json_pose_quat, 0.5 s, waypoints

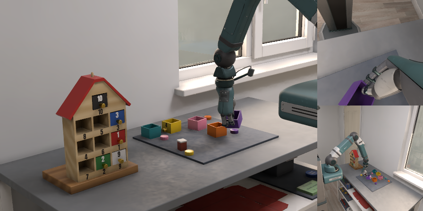R 499 0 98, 30 -52 -80, -41 69 -60, 1, tips 15 39 125, 22 54 126, 4 55 125. Base. Camera -755 1270 638, 77 -58 -26, -61 -79 -3
{"arm": {"position": [0.499, 0.000, 0.098], "rotation": [0.080, -0.248, 0.916, -0.306], "gripper": 0.001, "thumb": [0.015, 0.039, 0.125], "index": [0.022, 0.054, 0.126], "middle": [0.004, 0.055, 0.125]}, "base": [0.000, 0.000, 0.000]}

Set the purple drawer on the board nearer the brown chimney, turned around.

{"arm": {"position": [0.519, 0.017, 0.093], "rotation": [-0.065, 0.162, 0.932, -0.317], "gripper": 0.000, "thumb": [0.015, 0.042, 0.124], "index": [0.021, 0.052, 0.125], "middle": [0.004, 0.054, 0.125]}}
